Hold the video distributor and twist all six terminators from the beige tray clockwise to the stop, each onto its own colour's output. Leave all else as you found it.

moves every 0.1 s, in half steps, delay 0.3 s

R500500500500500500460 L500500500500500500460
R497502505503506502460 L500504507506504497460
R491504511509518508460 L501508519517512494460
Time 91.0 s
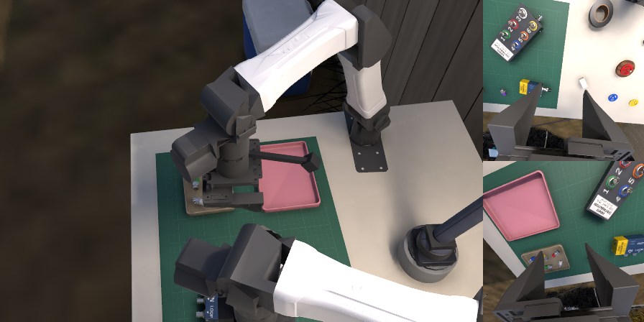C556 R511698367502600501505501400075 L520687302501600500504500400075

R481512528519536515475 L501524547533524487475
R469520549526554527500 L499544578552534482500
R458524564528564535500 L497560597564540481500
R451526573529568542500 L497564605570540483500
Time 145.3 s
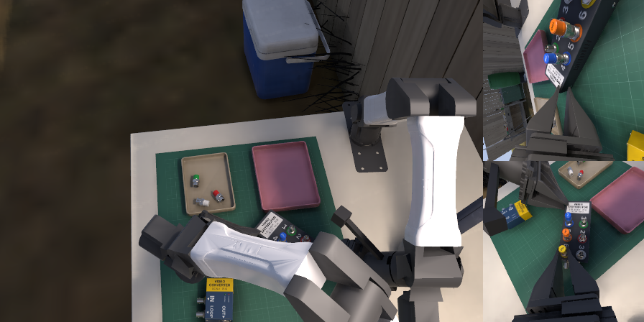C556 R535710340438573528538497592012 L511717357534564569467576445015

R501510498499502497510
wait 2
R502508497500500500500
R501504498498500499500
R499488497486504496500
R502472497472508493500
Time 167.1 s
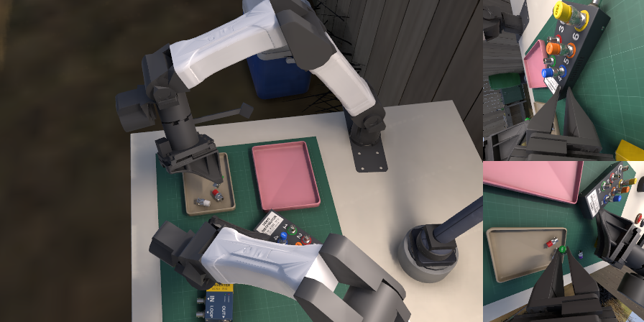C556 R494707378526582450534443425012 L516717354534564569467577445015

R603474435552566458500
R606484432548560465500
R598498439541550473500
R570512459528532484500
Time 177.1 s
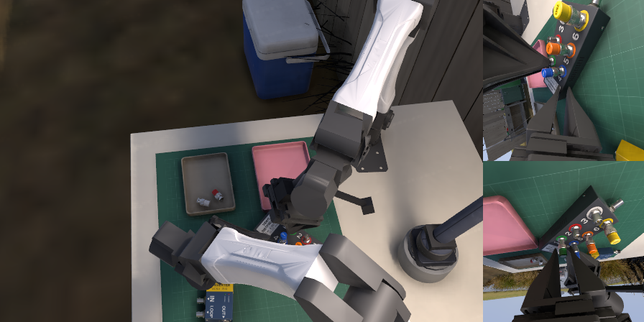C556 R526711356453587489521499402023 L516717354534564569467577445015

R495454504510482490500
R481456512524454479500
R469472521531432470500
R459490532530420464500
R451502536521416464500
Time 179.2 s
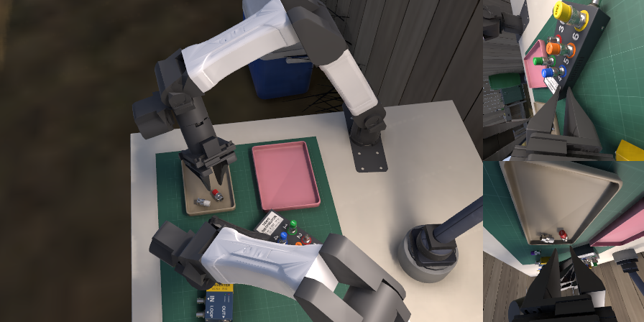C556 R490713379534577446585500553023 L516717354534564569467577445015

R503514499
R504524500499500497500
R503530502
R503532499
R501530498
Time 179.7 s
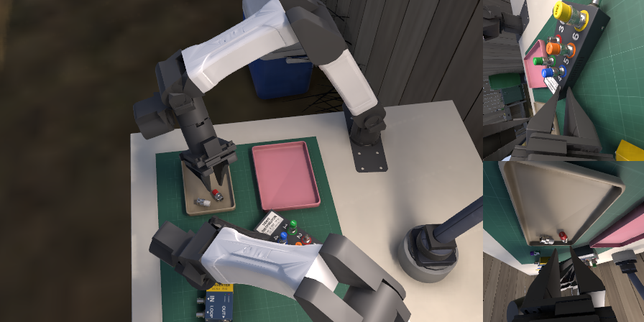C556 R491714379534577445585500553023 L516717354534564569467577445015

R500524500
R499516502
hold
hold
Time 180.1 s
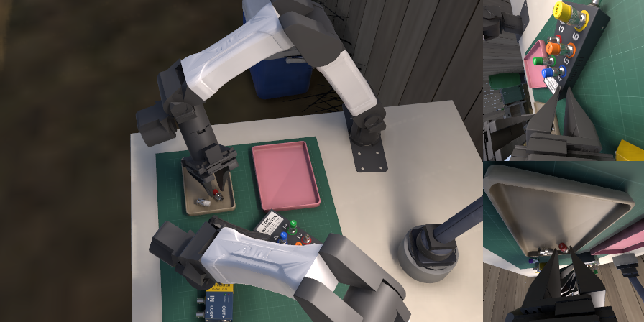C556 R491720379535576445585500553023 L516717354534564569467577445015

hold
R500504500498500499486
hold
hold
hold
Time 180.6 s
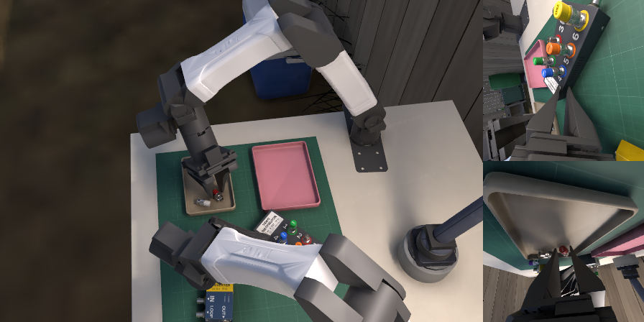C556 R491721379535576445585500553023 L516717354534564569467577445015

hold
hold
R500506500500500500490
hold
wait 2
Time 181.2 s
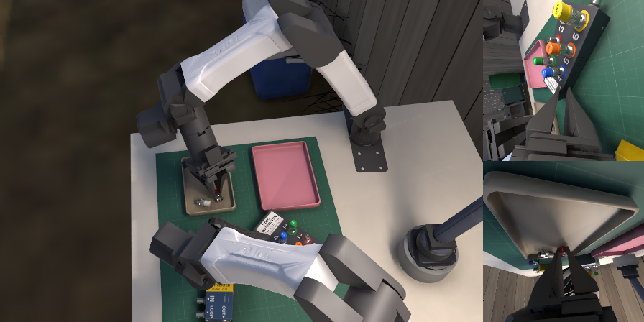C556 R491720379535576445585500553012 L516717354534564569467577445015

hold
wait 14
R504482498503496511500
R512458491509490524500
R543434474529478542500
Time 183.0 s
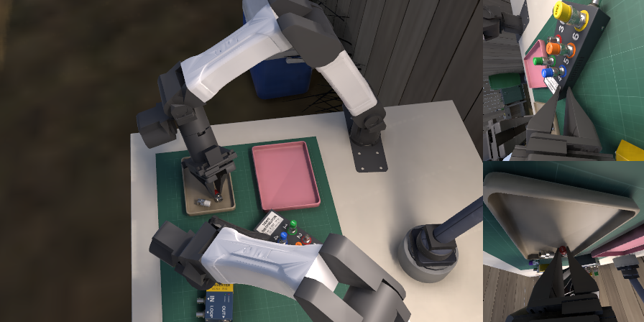C556 R491721379535576445585500553012 L516717354534564569467577445015

R574426453548468553500
R605434434557466556500
R618450432558474555500
R619464437558480555500
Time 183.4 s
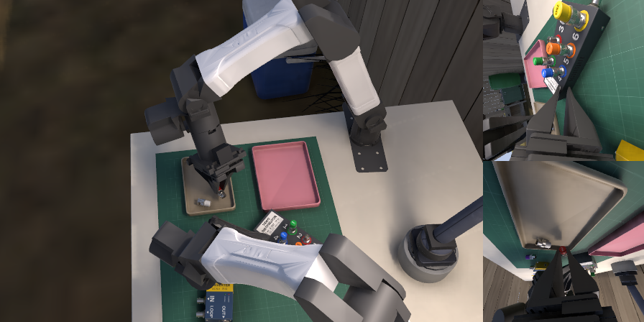C556 R496712376523588459578508562012 L516717354534564569467577445015

R614468439558478559500
R600478447557474561500
R578490457552472558500
R547512474535480539500
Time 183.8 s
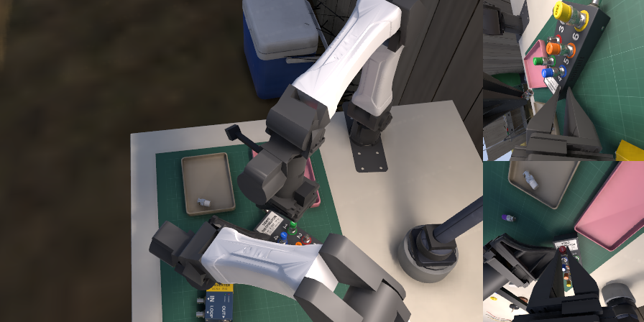C556 R516704362495600495562507578012 L516717354534564569467577445015

R519528490516490516500
R502522501
hold
R499506502
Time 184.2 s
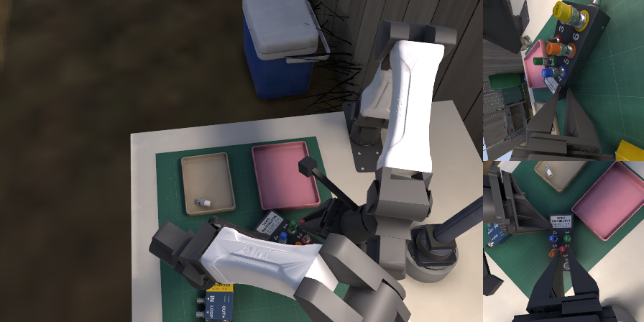C556 R532703353458588523546499589012 L516717354534564569467577445015

hold
hold
R496508502498504508500
R494514503495506513500
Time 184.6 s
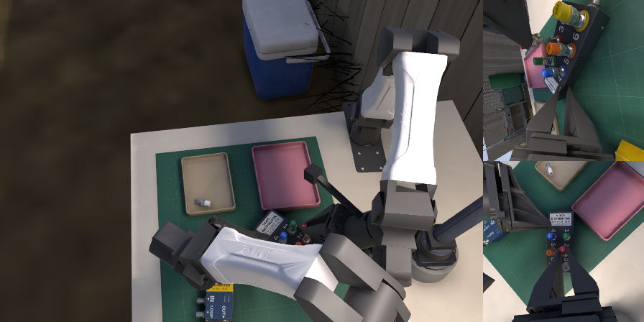C556 R532705352457587523546499589012 L516717354534564569467577445015

R495516504
R499516502
R503518499500500500500
R506520497498500499500
